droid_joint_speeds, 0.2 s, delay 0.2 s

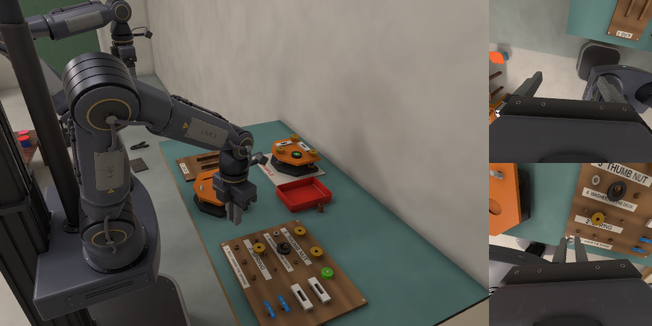R joints 4 8 8 121 -26 56 0, 350 -234 88, 0 -1 -100, 35 -94 1, 15. L joints -3 -28 -12 104 -26 99 -7, 202 382 276, 0 0 -100, 10 -100 0, 110. Torso joints 430. Base. Camera 107 -821 663, 35 77 -54, 91 -40 2

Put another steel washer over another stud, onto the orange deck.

[-0.51, 0.24, 0.28, -0.09, 0.06, 0.12, 0.80, 0.91, 0.00, 0.00, 0.00, 0.00, 0.00, 0.00, 0.00, 0.00, 0.000, 0.000, 0.000, 0.00]
